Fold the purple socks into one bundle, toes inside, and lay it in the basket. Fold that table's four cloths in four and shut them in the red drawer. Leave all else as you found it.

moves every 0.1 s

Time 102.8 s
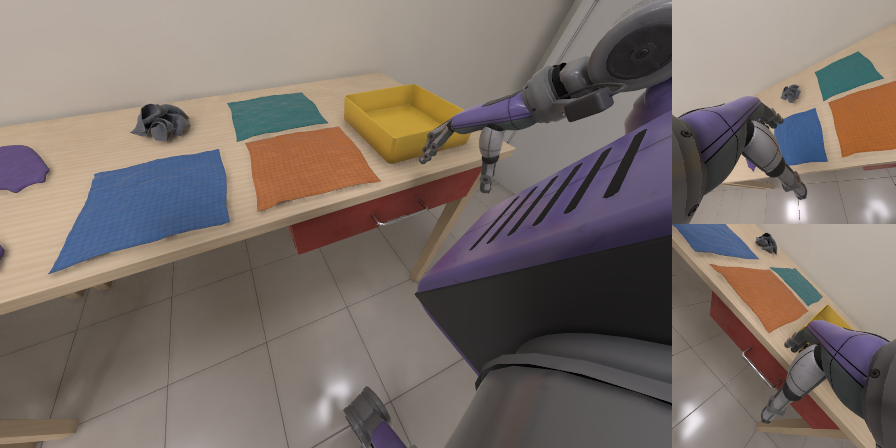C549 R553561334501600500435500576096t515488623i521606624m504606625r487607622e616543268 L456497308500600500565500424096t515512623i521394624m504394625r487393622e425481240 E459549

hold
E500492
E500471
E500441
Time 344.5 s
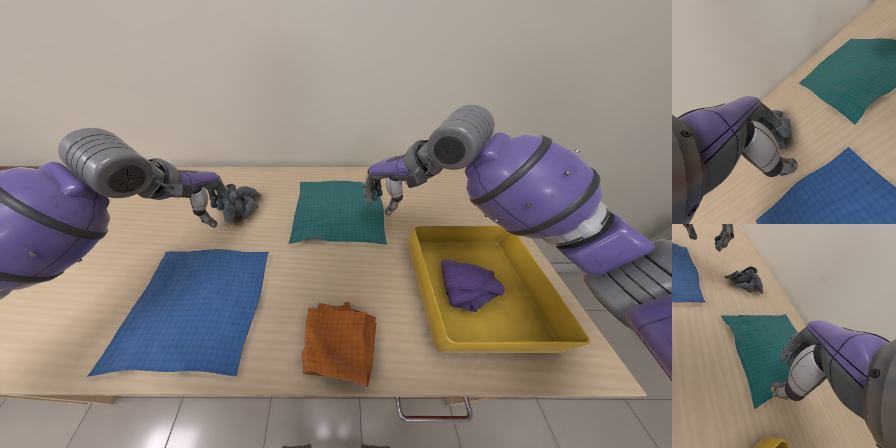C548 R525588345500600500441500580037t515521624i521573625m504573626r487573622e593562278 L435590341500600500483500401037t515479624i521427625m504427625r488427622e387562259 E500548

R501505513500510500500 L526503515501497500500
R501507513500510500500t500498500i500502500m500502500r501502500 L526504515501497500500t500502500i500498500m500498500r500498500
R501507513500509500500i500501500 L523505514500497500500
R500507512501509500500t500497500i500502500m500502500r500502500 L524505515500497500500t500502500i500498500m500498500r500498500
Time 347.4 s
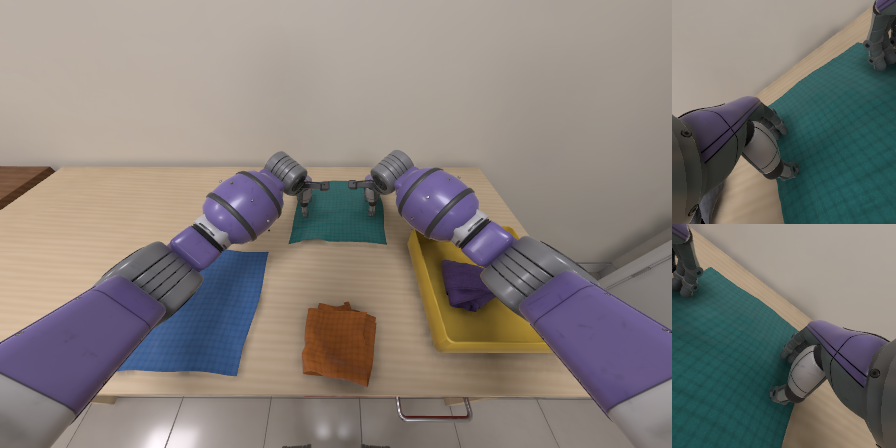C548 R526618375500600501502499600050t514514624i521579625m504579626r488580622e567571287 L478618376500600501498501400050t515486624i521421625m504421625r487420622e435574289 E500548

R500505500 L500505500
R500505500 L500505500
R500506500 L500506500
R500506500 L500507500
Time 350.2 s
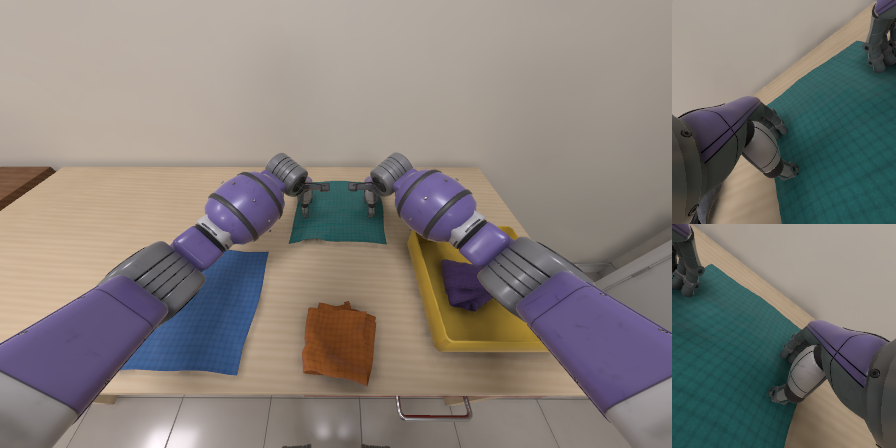C548 R526620376500600500501500600050t515514624i521579625m504579625r488580622e566571288 L478620377500600501498501400050t515486625i521421625m503421625r487420622e436574289 E500548

Lt503499500
hold
Ri499500500m500500501 Lm500498500
hold
Rt500503500i500499500r500495500 Lt501497499i500501500m501501500r500504500
R500507499t500509500i500495500m500498500r500494500 Lt501491499i499505500m501503500r500506500
Rt500515498i500492499m500497499 Lt501485498i499508500m500505500
Rt501517497i500491499m500495499r500497500 L499507500t501484497i500509499m500505499r500503500
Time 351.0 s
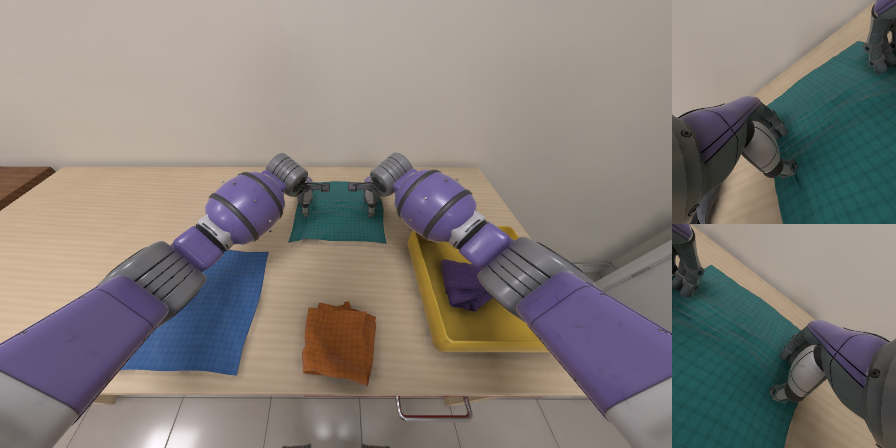C548 R526620376500600500501500600042t515519624i521575625m504577625r488574622e566571288 L478620377500600501498501400040t515479624i521425625m504423625r488426622e436574289 E500548

Rt501515497i500492499m500495499r500497500 Lt501487497i500508498m500506499r500504500
Ri500493499m500495500r500496500 Lt500494499i500506499m500505500r500505500
Rt500505499i500493499m500495500r500495500 Lt500496500i500506500m500505500
Rt500503500m500496500r500495500 L499506498t500497500i500505500m500504500r500504500
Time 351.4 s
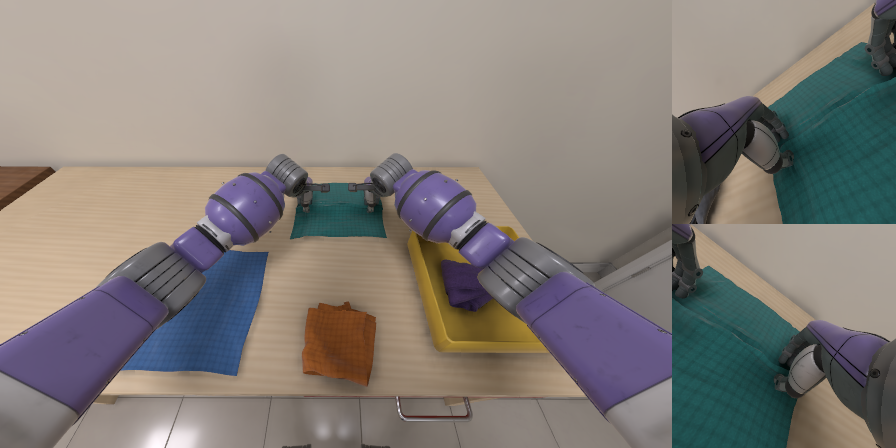C548 R526621376500600501501499600020t516534621i521567624m504571624r488570622e566572287 L478620377500600501498502400021t516467622i521432624m504429624r488431622e436574289 E500548

R501507499t500504500i500495500m500496500 L499507499t500495499i500505499m500504500r500504500
Rt500504500i500496500r500497500 Li500505499m500504500r500504500
Rt500502500m500498501r500497500 Lt500500501i500502501m500502501r500503500
Rt500498501m500498501r500496500 Lt499504502i500500501r500502500
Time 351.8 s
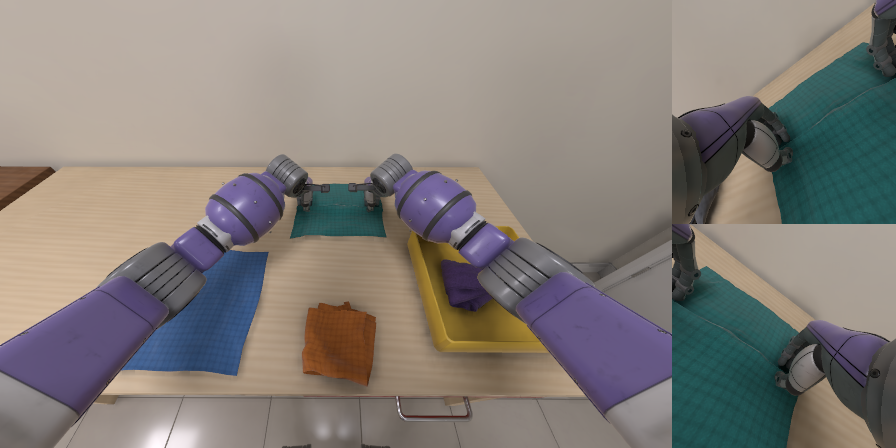C548 R526621376500600501501499600012t516538621i521563624m504567624r488565622e566572287 L478620377500600502498502400012t516463621i521437623m504434623r488435622e436574289 E500548

Rt500499501 L499507498t500499501i500502501m500502501r500503500
Rm500499501r500498500 Lt500499500r500503500
R500508498t500504499i500496500m500498500r500498500 Lt500494498i500505499m500504500r500503500
Rt500506498i500495499m500497500 Lr500503500
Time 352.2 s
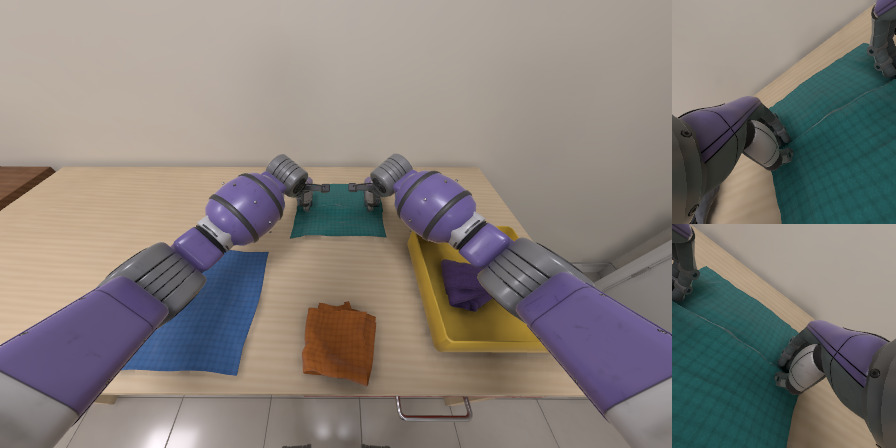C548 R526621376500600501501499600011t516537622i521563624m504565624r488562622e566572288 L478620377500600502498502400011t516463622i521438624m504436624r488438622e436574289 E500548

Rt500506498i500494499 Lt500494498i500505499m500503500
R501507499m500498500r500499500
Rt500504499m500498500r500499500 Lt500495499m500502500
Ri500497500r500498500 Li500504499r500501500
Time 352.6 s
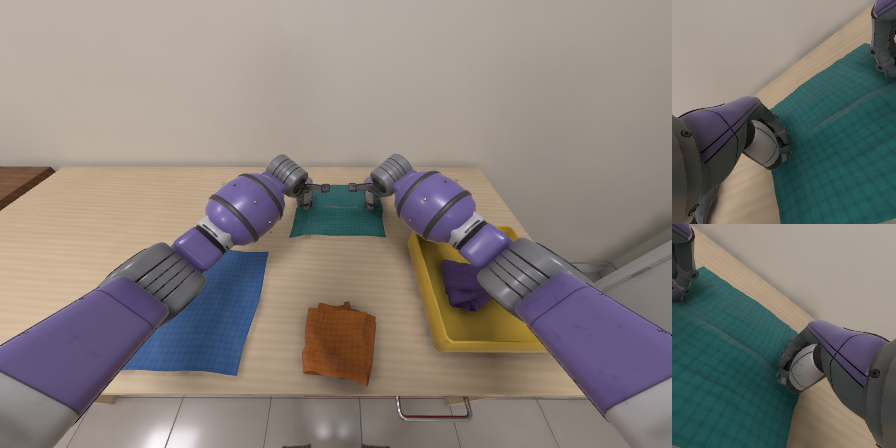C548 R526621376500600501501499600002t516543620i521558623m504561623r488560622e566572288 L478620377500600502498502400004t516459621i521441624m504440624r488441622e436574289 E500548

R500507498t500502500i500497500m500499501 Lt501495499m500502500
Rt500503500i500497500m500498501r500498500 Lt501494498i500505499r500502500
Ri500497499m500498500 Lm500502500
Rt500503499i500497499m500498500r500498500 L499507499m500502500
Rt500503499i500497499r500498500 Li499506499r500501500
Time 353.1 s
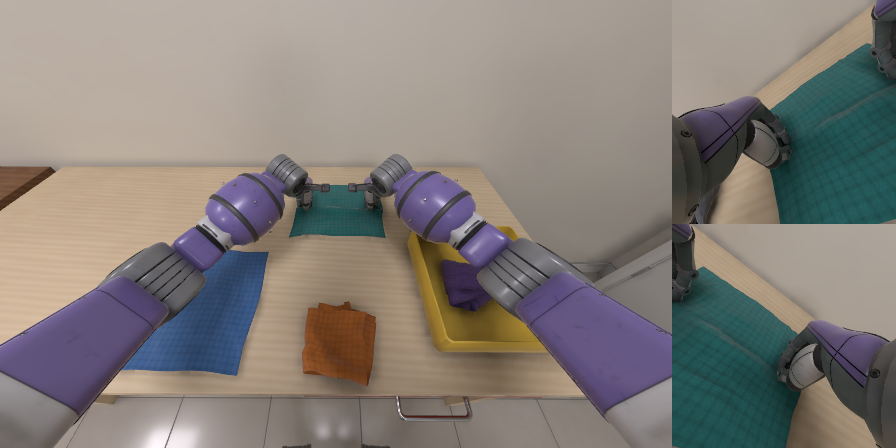C548 R526621376500600501501499600000t516545620i521555623m504558623r488557622e566572288 L478620377500600502498502400003t516459621i521441624m504441624r488443622e436574289 E500548

R501508499 Lm500502500
Lt500493498r500501500
Rm500500501r500499500 L498507499i500506498m500502499r500501500
Ri499497500 Lr500501500
Lt501494498r500501500
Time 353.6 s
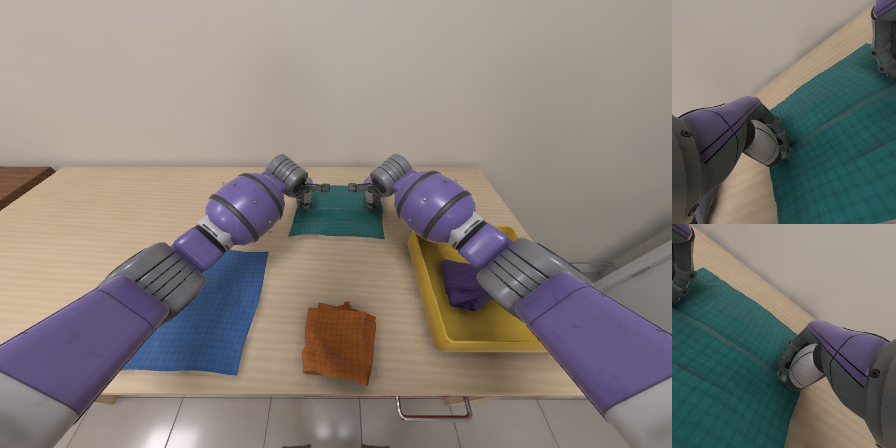C548 R526621376500600501501499600000t516545620i521555623m504557623r488556622e566572288 L478620377501600501498501400000t516455620i521445623m504443623r488444622e436574289 E500548

R501507498t501503499m500500501 L499506499m500501501
Rt501504499i500497499m500499500r500499500 Lr500501500
Ri500496499
Lt501496499i500504499r500501500
Rt501505498r500499500
hold
Rt501499500i500499500m500501501r500502500 Lt500501500i500501500m500498501r500498500
Rt500491503i500505502m500505502r500506500 Lt500509502i500496501m500494501r500494500
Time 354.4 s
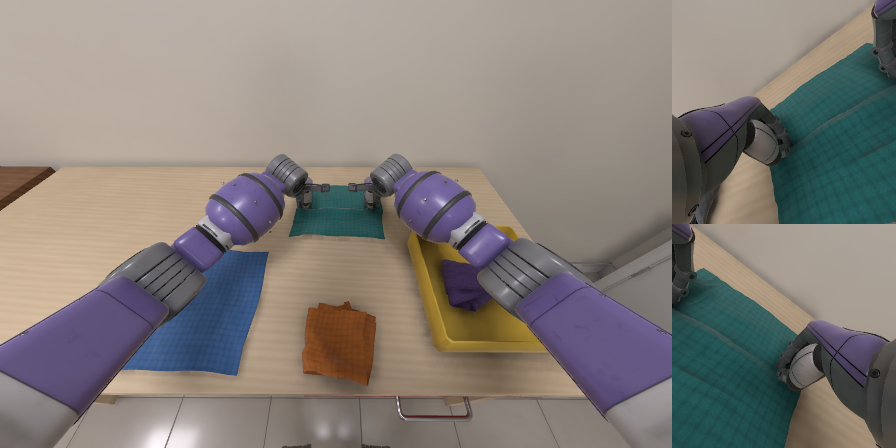C548 R526621376499600501501499600000t515544621i521555623m504556623r488555622e566572288 L478620377500600501498501400000t515456621i521445623m504445623r488445622e436574289 E500548

Rt500486504i500508502m500507502r500508500 Lt500514503i500493502m500492502r500492500
R501508499t500486503i500509502r500507500 L499506499t500513503i500492502r500493500
Rt500485503i501510502m499507502 Lt500513503i500491502m500493502
Rt500484503i501510502 Lt500513503i500492502m500494502
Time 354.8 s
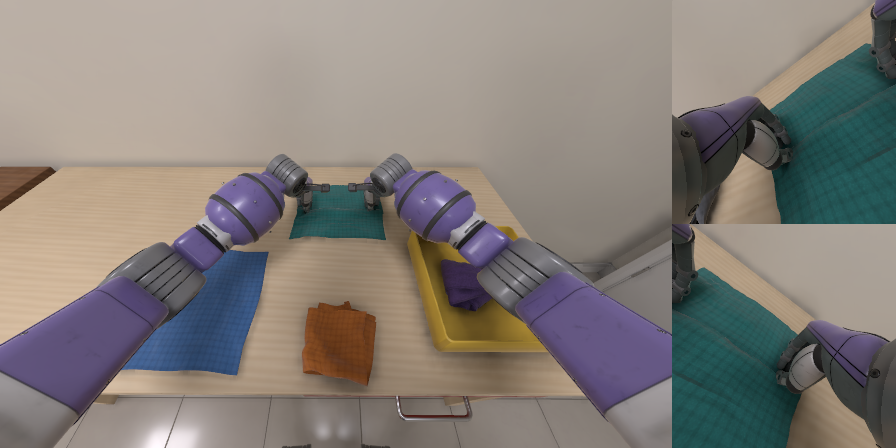C548 R526621376500600500501500600005t515539622i521558624m504560624r488563622e566572288 L478620377500600501498501400008t516463623i521441624m504439624r488437622e436574289 E500548

Rt500483504i501511503m499507503 Lt499513503i501492502m500494502
Rt500480503i501513502m500510502r500503500 Lt499517503i501489502m499492502r500497500
R501508499t500479503i501513502m500511502 Lt499518503i501489502m499492502
R501507499t499479503i500512502 L499506499t499518502i500490501m499492501
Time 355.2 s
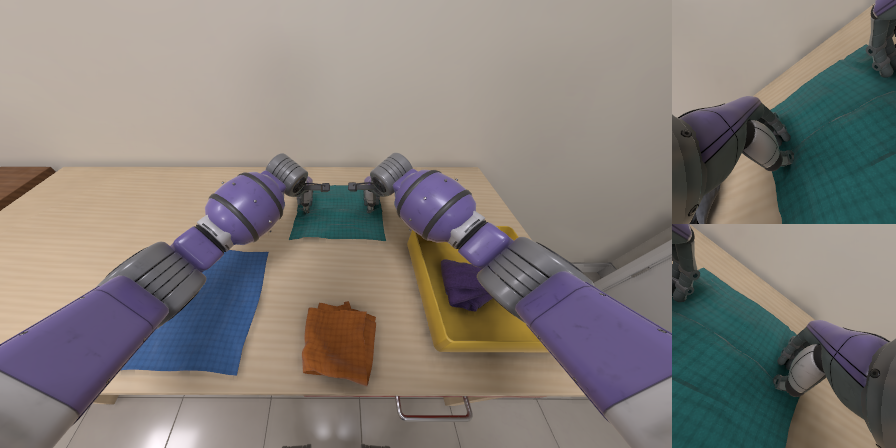C548 R526620376500600500501500600021t516531623i521567625m504567625r488566622e566571288 L478620377500600501498501400018t515467624i521434625m504434625r488434622e436574289 E500548

Rt499481503m500506502 Lt499518502i500492501m500494502
R500507498t499480502i500510501m500507501r500503500 Lt499520501i500491500m500493501r500498500
Rt499480501i500508500 Lt500519501m500493501r500497500
R501507498t499481500i500507499m500507500r500504500 L498506499t500519501i500493500m500491501r500495500
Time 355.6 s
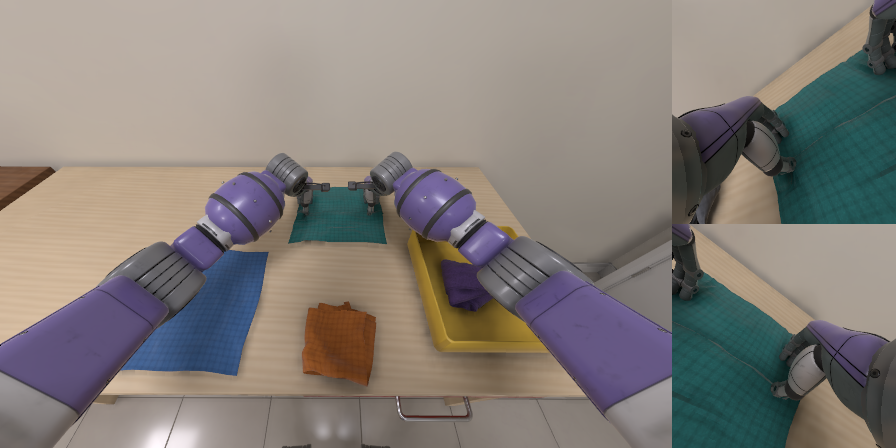C548 R526620376499600500502500600041t515519625i521576626m504573626r488569622e566571288 L478620377500600501498501400037t515479624i521425626m504429625r488431622e436574289 E500548

Rt499484500i500502499m500505500r500504500 Lt500517500m500492501r500496500
R501506498t500485499i500500499m500507499r500506500 Lt500517500i500499500m500490501r500494500
Rt499489500i500497500m500506500 Li500502500
Rt500507500m500498500r500498500 Lt500504500m500497500r500499500
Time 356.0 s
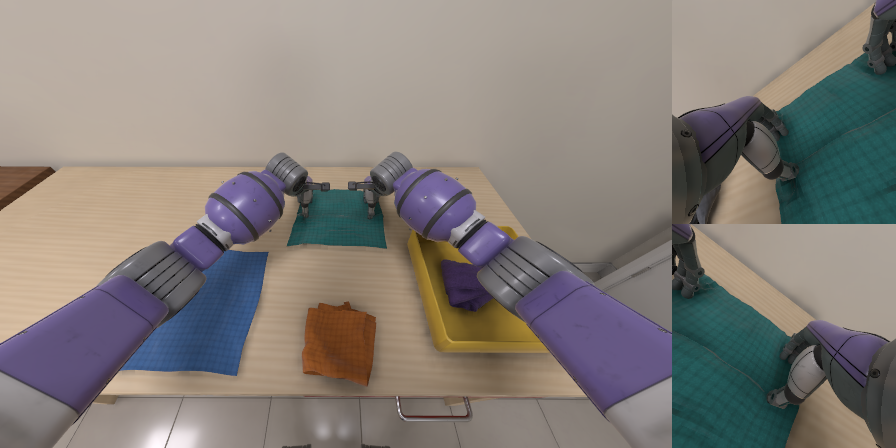C548 R526620376500600500502501600054t515508624i521577625m504579625r488575622e566571288 L478620377500600501498501400048t515487624i521423626m504424625r488425622e436574289 E500548

Rt500519499i500495500m500493500 Lt501491499i500504499m500503499r500505500
Rt501525497i500493499m500491499 Lt501484498i500506499m500506499r500505500
Lt501481497i500507498m500506499
R501506501i500496499m500497499r500499500 Li500505499
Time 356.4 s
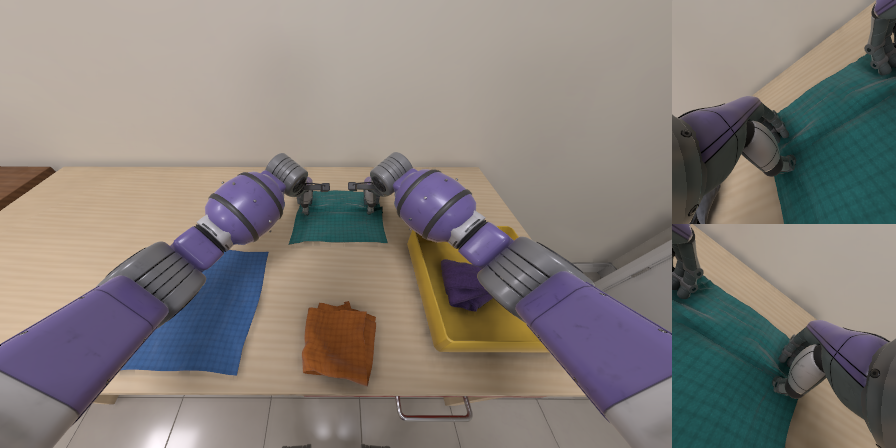C548 R526620376500600499501501600024t516531622i521570624m504570624r488571622e566571288 L478620377500600501498501400026t516471622i521430624m504430624r488430622e436574289 E500548

R501507501t499500500i500501500m500501500r500501500 L499506500t500497500i499500500m500500501r500498500
R501508499t499489502i500506501m500506501r500505500 L499506499t499510502i500495501m500495501r500494500
R501508499t499484502i500509501m500508501r500507500 Lt499515503i500492502m500492502r500492500
Rt499483502i500509501m500508501r500506500 Lt499515502i500492501m500492501
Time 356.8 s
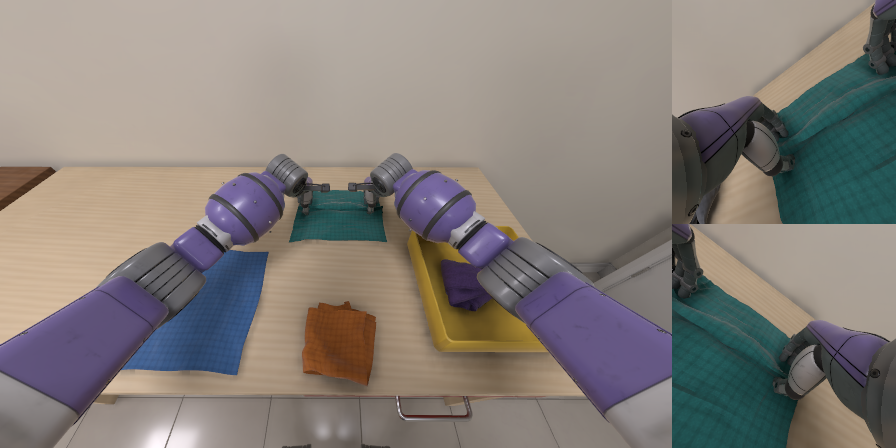C548 R526620376499600500501500600033t516526622i521574625m504575624r488576622e566572288 L478620377500600501498501400035t515475623i521426625m504425625r487423622e436574289 E500548

Rt499483502i500508501m500506501 L499507500t500515502i500493501m500493501
Rt499484502i500506501m500505501 Lt500513501i500495500m500495501
Rt499485502 Lt500513501
Rt499485501i500504500m500504501r500502500 Lt500513501i500497500m500496501r500498500
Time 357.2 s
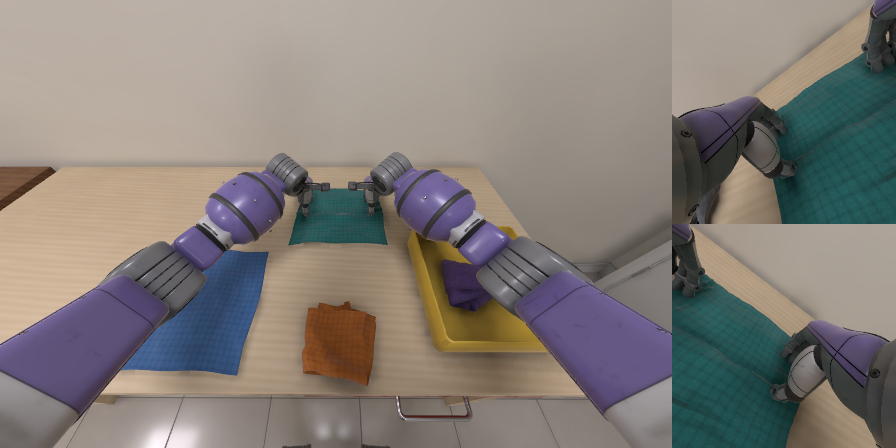C548 R526620376499600500501500600047t515517624i521580626m504580625r488578622e566571288 L478620377500600501498501400046t515482624i521420625m504422625r487422622e436574289 E500548

R501509498t499485501m500504501r500503500 Lt500514501i500499500m500494501r500497500
R501508498t499487500i500500499 L499507499r500498500
R501507498i500498500 L498506499t501512500i500501500
Rt500503500m500499500r500496500
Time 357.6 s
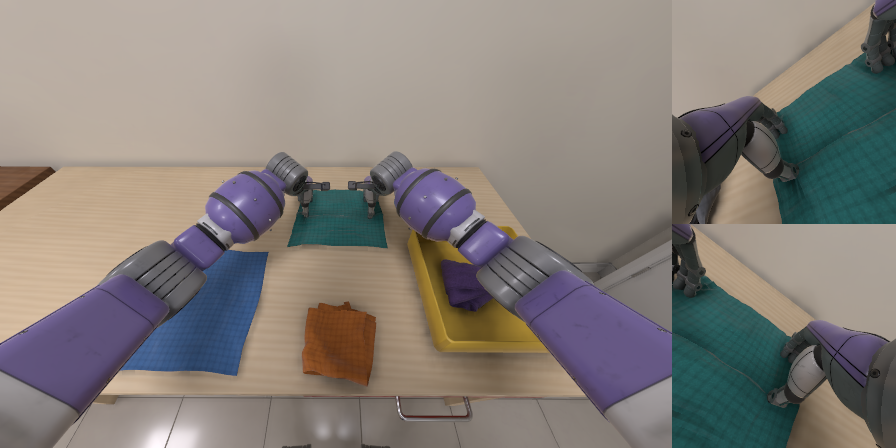C548 R526620376500600500502500600057t515509625i521581625m504580625r488581622e566571288 L478619377500600500498500400055t515489625i521419625m504419625r487419622e436573289 E500548

R501506498t501513499i500496500m500497499
Rt501519498i500493499m500496499 L499506498t500497500i500503500m500501500r500505500
Rt501518498i500493499m500495499r500498500 Lt500488499i500506499m500504499
Rt500512499m500496500r500496500 Lt501483498i500508499m500505499
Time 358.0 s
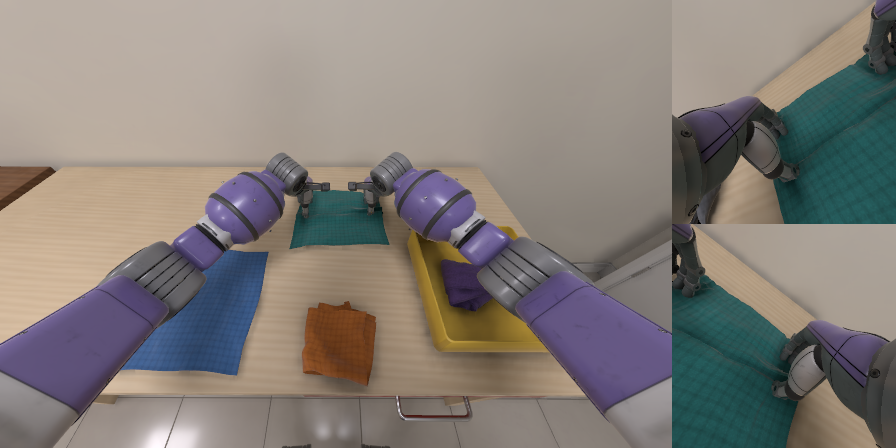C548 R526620375500600499502501600035t516525623i521574625m504576624r488576622e566571288 L478620377500600500498500400049t515486624i521424625m504421625r487424622e436574289 E500548

R501505501t500504500m500496500r500494500 Lt501484498i500507499m500505499r500503500
Rt499500500r500494500 L499505501t500490499m500505500r500505500
Rt500499500m500497500r500495500 Lt500497500i500502500m500504500r500506500
Rt499498501 Lt500501501m500503501r500505500
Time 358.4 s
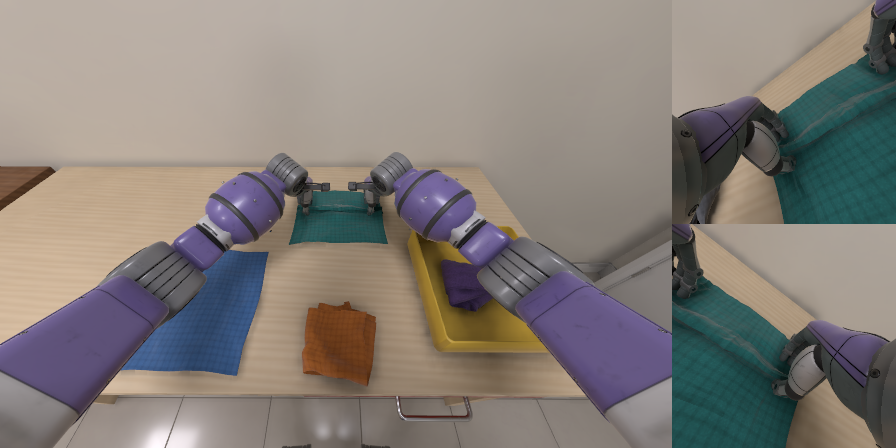C548 R526620376500600499502501600032t516525623i521573625m504572624r488569622e566571288 L478620377500600500498500400032t516475623i521429624m504427624r487429622e436574289 E500548

Rt499498501i500500501m500499501 Lt500502501m500502501r500504500
Rt499498501 Li500500501r500503500
Rt499492501i500503501m500505501r500508500 Lm500502500
Rt499486501i500508500m500511500r500512500 Li500501500r500502500
Rt499484501i500509500m500512500r500509500 Li500501500m500502500r500502500
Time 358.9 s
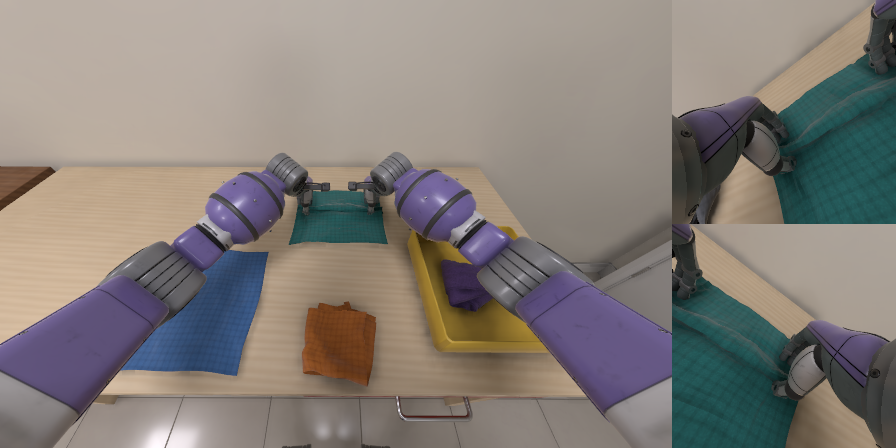C548 R526620376500600500502500600039t516521624i521576626m504576625r488576622e566571288 L478620377500600501498501400032t515476624i521430625m504429625r488433622e436574289 E500548

Rt499485500i500508499m500509499r500505499
Rt499488500i500502500m500502500
Ri500499500m500498500 Lr500501500
Rr500501500
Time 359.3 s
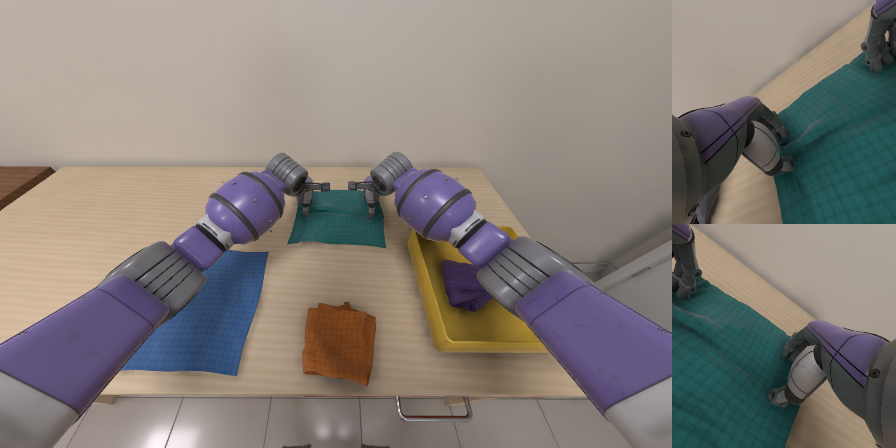C548 R526620376500600499502501600057t515510624i521582625m504582625r488580621e566571288 L478620377500600501498501400031t515476624i521430625m504430625r488435622e436574289 E500548

Ri500498500m500498500
Rt499497500 Lm500501500
R501501498t499498500 L498501498r500499500
R501495497501500499500t499499500m500499501 L498496497500499500500m500499500r500496500
R501490495503500499500t499500500 L497490495501499500500i500499500r500494500
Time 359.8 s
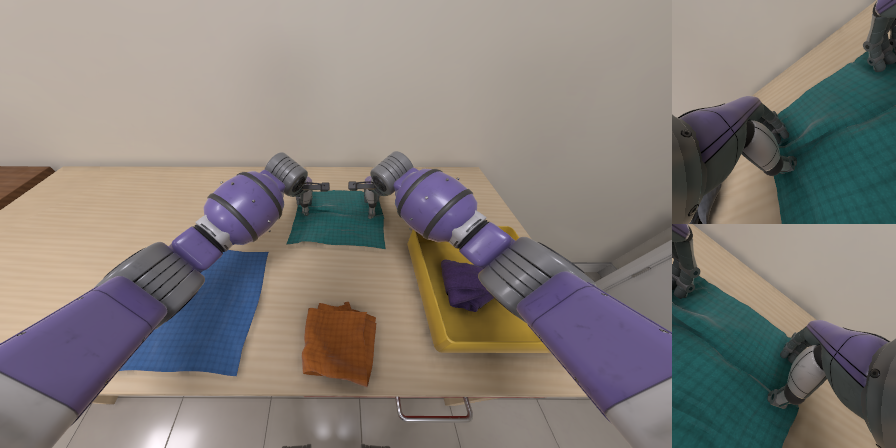C548 R526619375500600500502500600057t515508624i521580625m504580625r488581621e567571287 L478619376500600500498500400031t516477624i521430625m504430625r488434622e435574288 E500548

R502487492503500500500t500501500i500498500m500499500r500498500 L497487492502500500500t499501500r500495500
R503490488t500508500i500495500m500494500r500495500 L496490487
R503494484501500500500t500513500i500495500 L495495484t499500500i500501500m500501500
R503498480t500512500i500495500m500495500r500495500 L495498480i500501500
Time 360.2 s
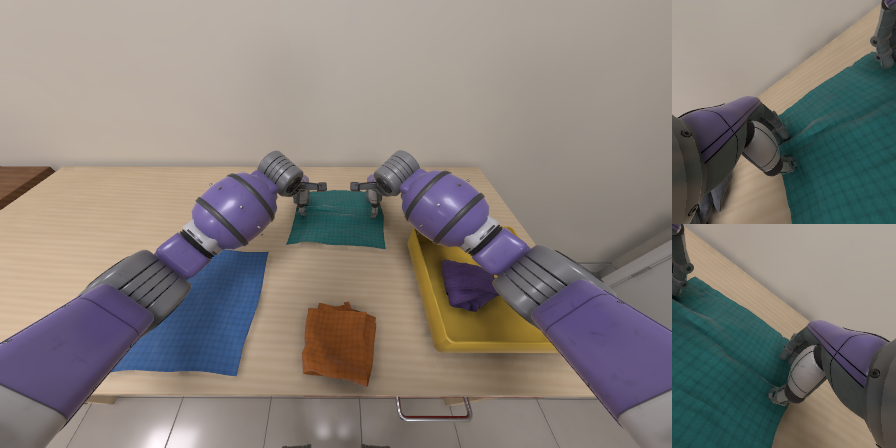C548 R527615371500600503502497600049t515512624i521577625m504577626r488578621e572573284 L476615372500600502498502400033t515477624i521429625m504429625r488429622e429576286 E500548

R503498477t500504500i500495500m500494500r500495500 L494498478t500499500r500501500
R503498474t500503500i500495500m500496500r500495500 L494499475t500496500i500501500
R503499472t501500500i500499500m500499500r500496500 L494499475t500499500
R502500473t501507499i500497499m500499499 L495500476t500498500i500501500
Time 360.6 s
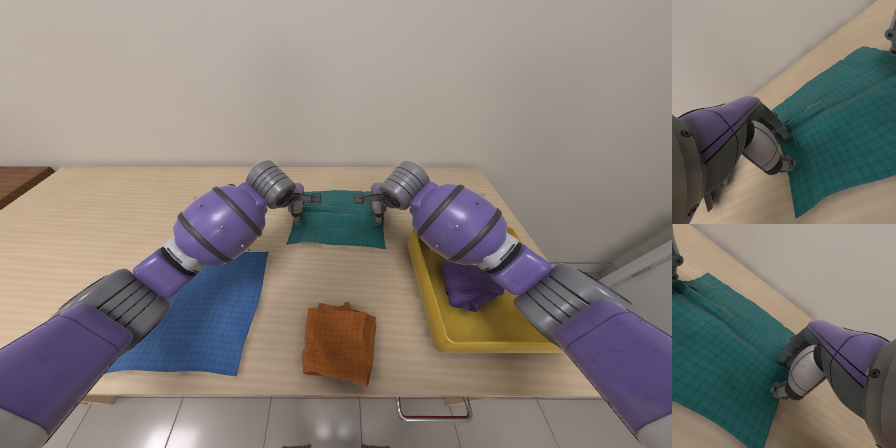C548 R528614359500600504502496600035t515521624i521571625m504571626r488571621e579576278 L473614361500600502498502400029t515475624i521431625m504430625r488430622e422579280 E500548

R502501476t500503500i500498500m500499500e514502490 L496500478t500501500m500501500
R502505478t500503500i500498500m500498500 L497504479e487504489
R501509480t500499500i500501500m500499500 L498508481e490504489
R500510484t499500500i500500501 L498511484e493505489
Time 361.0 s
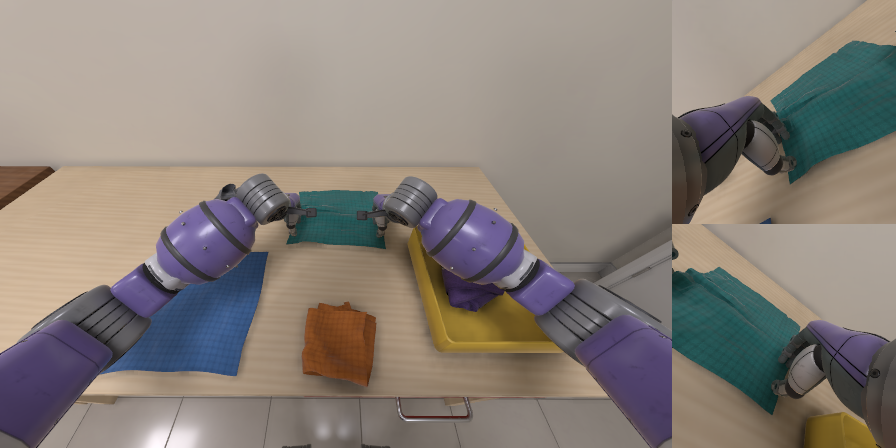C548 R529616349501600503502497600030t515524624i521569625m504569625r488570621e584578273 L472615352500600502498502400030t515476624i521431625m504431625r488430622e417581275 E500548

R500509488t499500500 L499510488e496504492
R500506494t500500501i500499500 L500506494
R500503498t501500500 L500503498
R500501500
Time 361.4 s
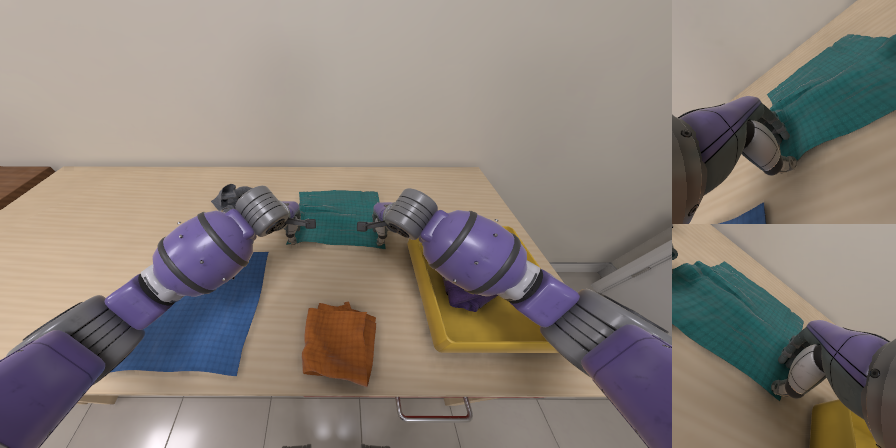C548 R529618346500600503502497600030t515524625i521569625m504569625r488570621e585579271 L472618348500600502498502400030t515476624i521431625m504431625r488430622e415582272 E500548

hold
Li500499500m500499500
R499501500499500500500 L501501501
R499502499 L501502503
R498502499499500500500 L501502504
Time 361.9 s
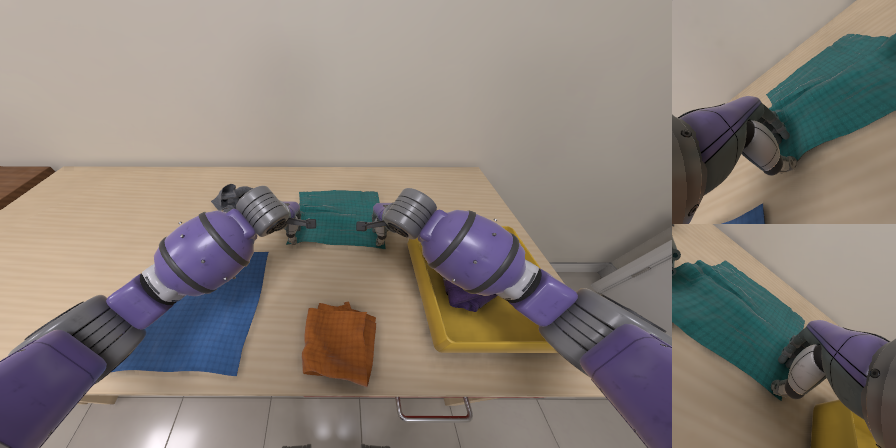C548 R529619346500600502502498600029t515524624i521569625m504569625r488570621e585579271 L472618349500600502498502400030t515476624i521430625m504430625r488430622e416582273 E500548

R498502499499500500500 L501501504
L501501502
hold
hold
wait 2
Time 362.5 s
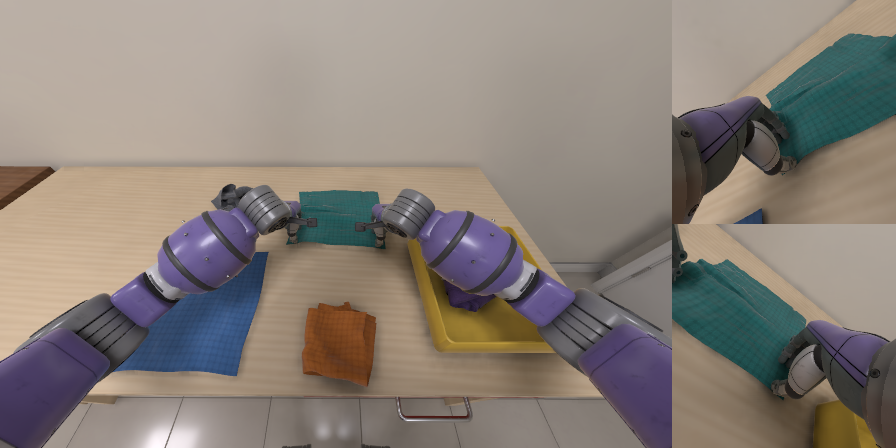C548 R528619346500600501502499600030t515524624i521569625m504569625r488570621e585579271 L472619350500600502498502400030t515476624i521430625m504430625r488430622e417582273 E500548

R500502500 L500502500
R500504500 L500504500
R500505499 L500504500
R500505499 L499505500499500501500
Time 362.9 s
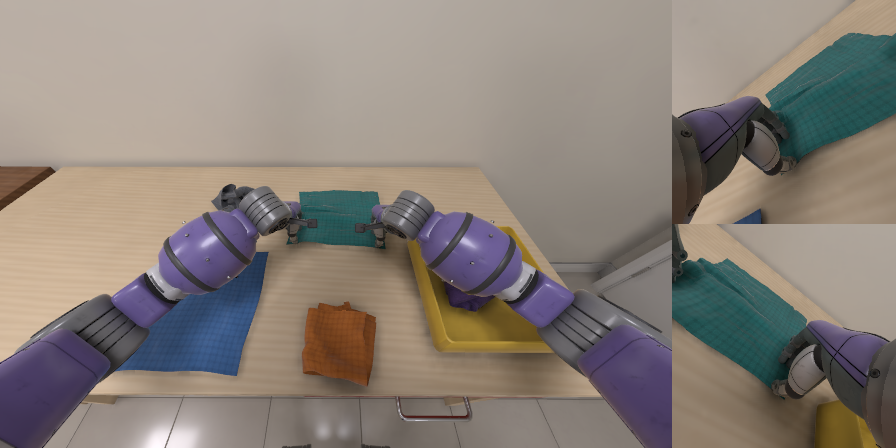C548 R528620346500600501502498600029t515525624i521569625m504569625r488570621e584580271 L472620350500600502498502400030t515476624i521430625m504430625r488430622e417583273 E500548

R500505500
R500505500499500500500t500499501
Lt500501501
hold
Rm500501500
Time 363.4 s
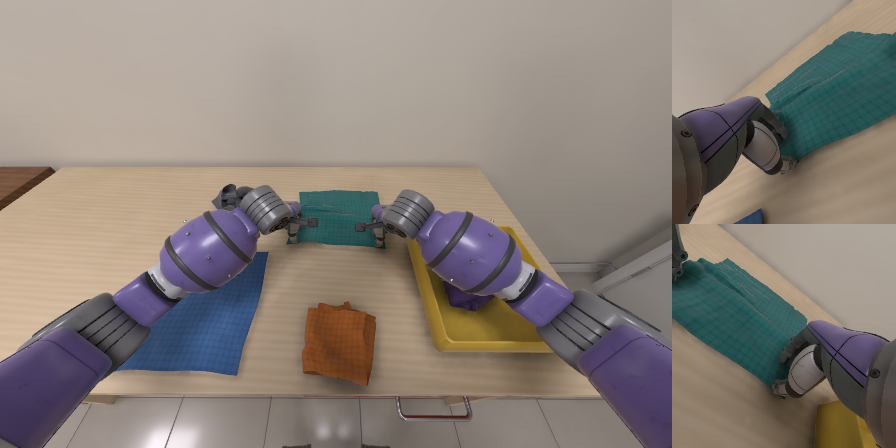C548 R528620346500600501502499600029t515525624i521569625m504570625r488570621e584580271 L472620350499600501498501400030t515475624i521430625m504430625r488430622e417582274 E500548

hold
Lt500502500
hold
Rt500498500
hold
R500505500499500500500 L500504500499500500500t500502501
R500505500498500500500 L500504500498500500500
Ri500501500
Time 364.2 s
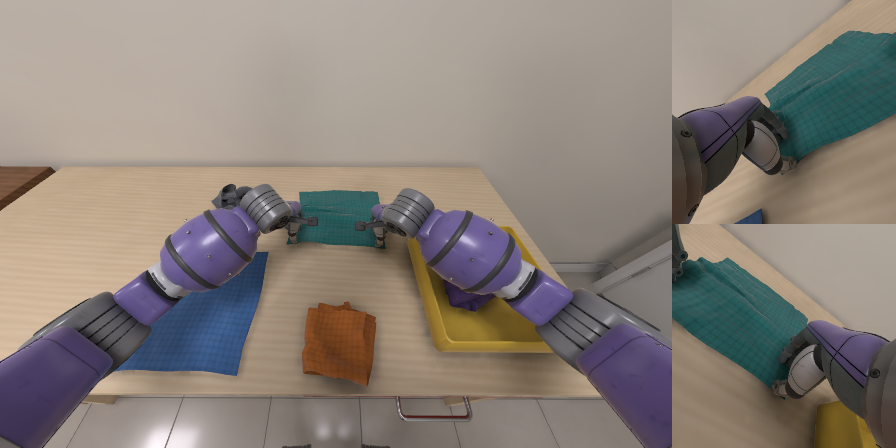C548 R528620346500600499502501600029t515525624i521568625m504569625r488570621e584579272 L472620350500600500498500400030t515476624i521430625m504430625r488430622e417582274 E500548

Rm500500501
R500504499
Rt500498501
Lt501503500
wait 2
Rt500501500r500497500 Lt500501500r500503500
Rt500508498i500497499m500498499r500494500 Lt500494499i500502500m500501500r500505500
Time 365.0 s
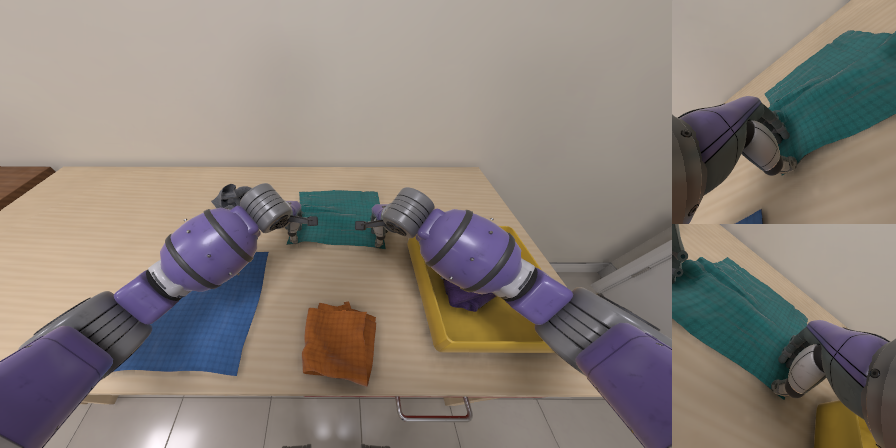C548 R528620346500600499502501600029t515525625i521569625m504569625r488569621e584579272 L472620350500600500498500400031t515476624i521431625m504430625r488431622e417582274 E500548

Rt501513497i500494499m500496499 Lt501488498i500505499m500502500
Rt501514497i500493499m500496499 Lt501484496i500508498m500504499
Rt501511497i500494499m500497499 Lt501487497i500508498m500504499r500502500
R500504499t501507498i500495499m500497500r500498500 L500504499i500506499r500502500
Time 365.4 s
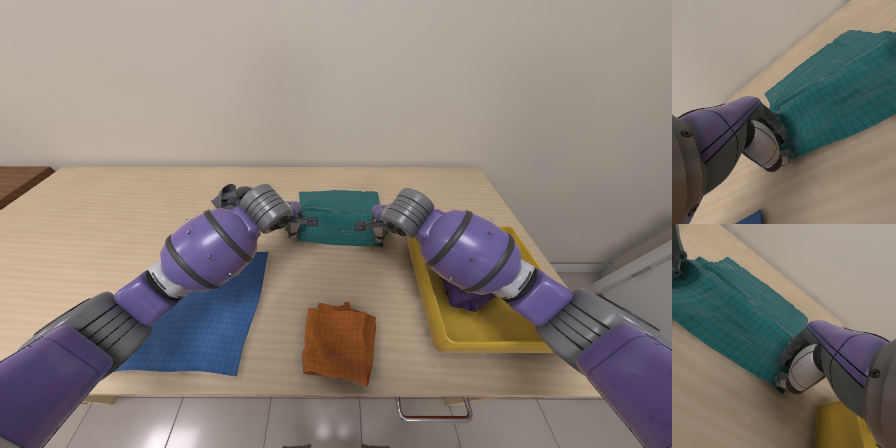C548 R528620346500600499502501600010t516539621i521563624m504564624r488564621e584579271 L472620350500600500498500400013t516463621i521436624m504434624r488435622e417582274 E500548

Ri500496499m500497500r500497500 Lt500495499i500505499m500503500r500502500
Lt500497499i500505499r500502500
R500504499t499499501i500499500r500498500 Lm500502501r500502500
R500505499t499496502i500500501m500501501r500498500 L499504499t499500500i500503500r500502500
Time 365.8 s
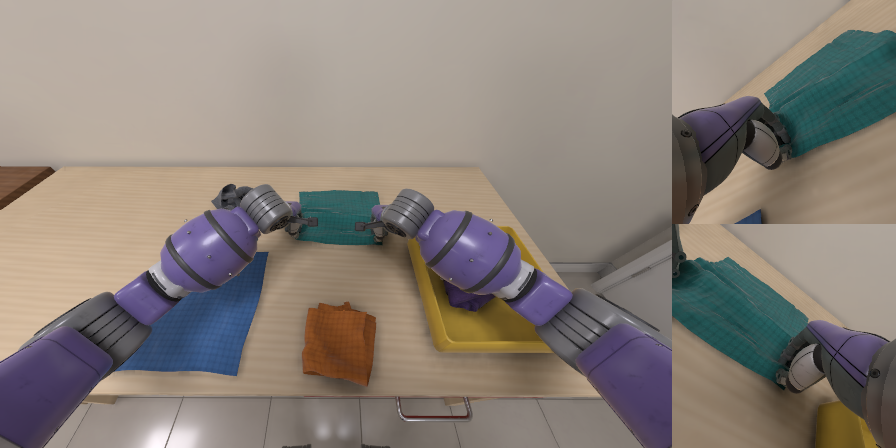C548 R528620346500600500502500600005t517541621i521561624m504561624r488561621e584580271 L472620350500600500498500400005t517458620i521440623m504438624r488438622e417582274 E500548

Rt499495502i500501501 Lt499502501i500501500r500502500
Rt499495502r500498500 L500504500t499504502i500499501m500499501r500502500
R501505499t499500500i500499500m500500501 Lt500500501i500501500m500500501
Rt500503499i500498500m500499500 Lt500495499i500503500m500501500r500501500
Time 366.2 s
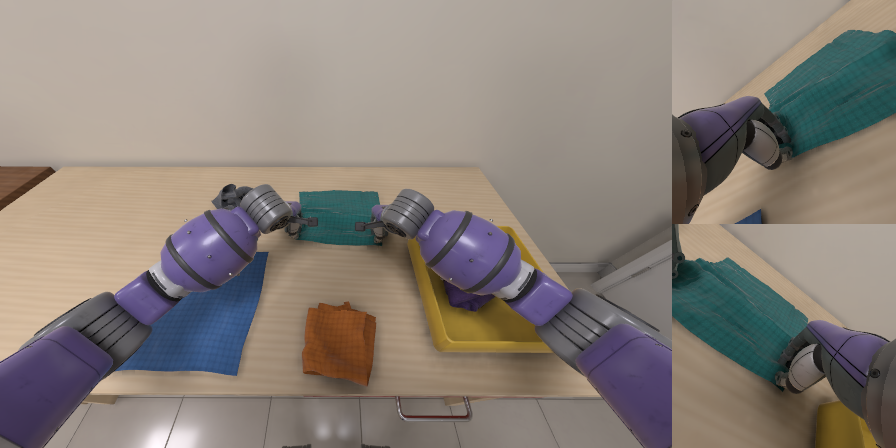C548 R528620346500600500502500600008t516538622i521561624m504561624r488559621e584580271 L472620350499600500498500400006t516461622i521441623m504439624r488440622e418582274 E500548

Rt500507498i500496499m500498500 Lt500493498i500504499m500502500r500502500
Rt500508498i500495499m500497500
Rr500499500 Lt500494498i499504499m500502500
Rt500506498i500495499m500498500 Lm500502500r500501500
Rm500498500r500498500 Lt500493498i500505499
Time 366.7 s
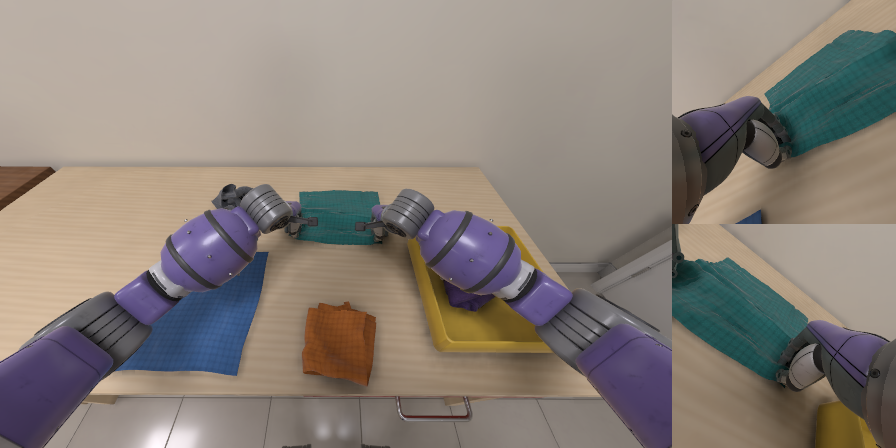C548 R528620346500600500502500600001t517542622i521558624m504558624r488557621e584580271 L472620351500600500498500400003t516459622i521442624m504440624r488443622e418582274 E500548

Rt500506498 Lm500502500r500501500
R500504499 Lm500503500r500501500
Rt500507498i500495499m500498500r500499500 L500504499t501493497r500501500
R500505500 Lt500492497i499506498m500503499r500501500
Rr500499500
Rt500508497i499495498m500498499r500499500
R501505499m500497499r500499500
hold
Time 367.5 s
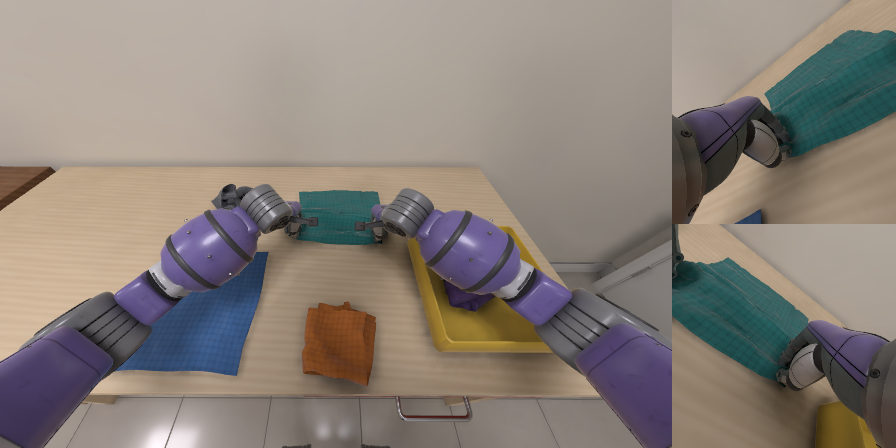C548 R528620346500600500501500600000t516543622i521558624m504557624r488555621e584580272 L472620350500600500498500400001t516458622i520442624m504442624r488444622e418582274 E500548

hold
hold
R501500498 L499500498
R501495497 L499495497499499500500
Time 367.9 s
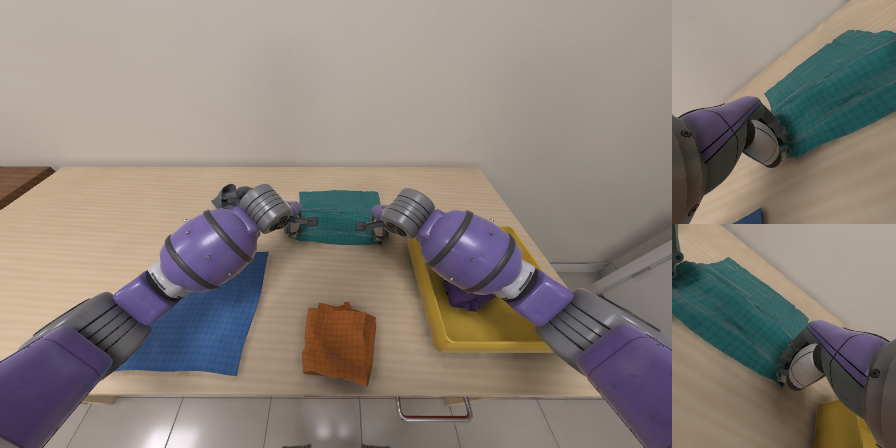C548 R528620345500600499501501600000t516543622i521558624m504556624r488555621e584580271 L472620350500600500498500400001t516458622i520442624m504443624r488444622e417582274 E500548

R501490495 L499490494r500501500
R501486493501500499500i500494499 L500487491
R501487489502500499500 L500488487502500500500
R500490486503500500500r500499500 L500490485503500500500
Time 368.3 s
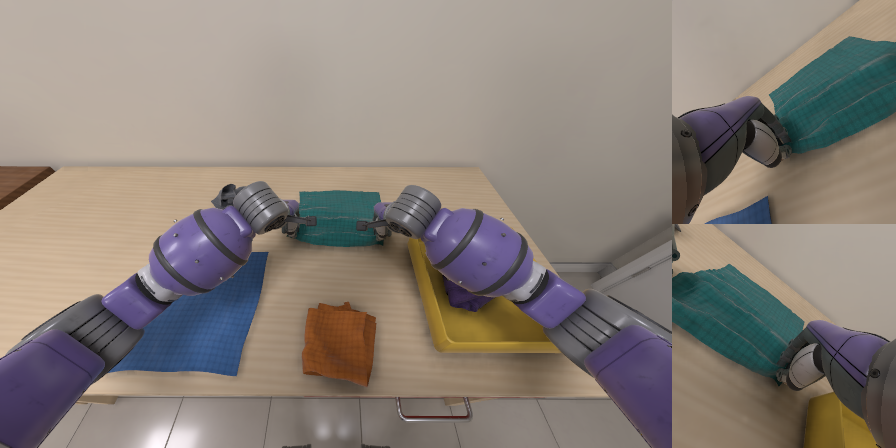C548 R528615342501600501502499600000t516543622i521557625m504556624r488555621e586579270 L472614345500600502499502400000t515457621i520443624m504443624r488445622e415582273 E500548

R500493484503500500500i500493498 L500492482503500500500
R500493482502500500500 L500493480503500500500
R500495480502500500500 L499495478502500500500
R500496479503500500500 L499496478502500500500
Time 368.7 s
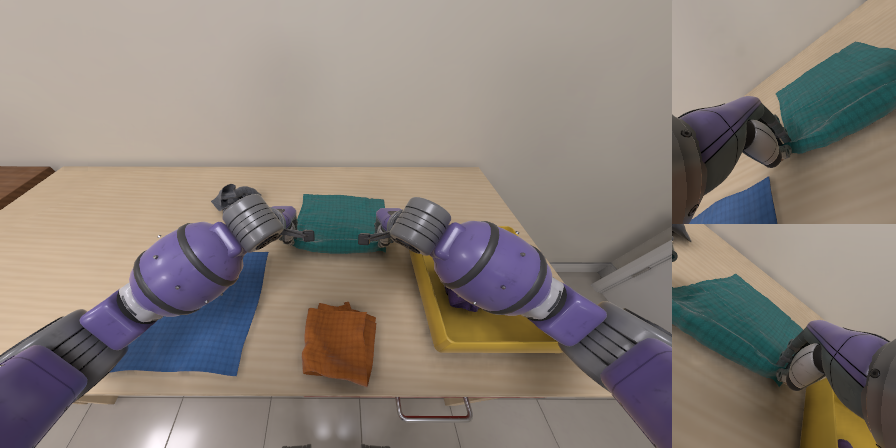C548 R528612334501600506502494600000t516543622i521557625m504555624r488554621e589580266 L472612337500600506499506400000t515457621i520442624m504443624r488445622e411583268 E500548

R501498480503500500500t501508498 L500498479502500500500
R500499481502500500500 L500499480502500500500
R500501481501500500500t501508497m500498500r500499500e508500492 L500500480502500500500e491500489
R500501482501500500500t501509497i499492497 L500501480
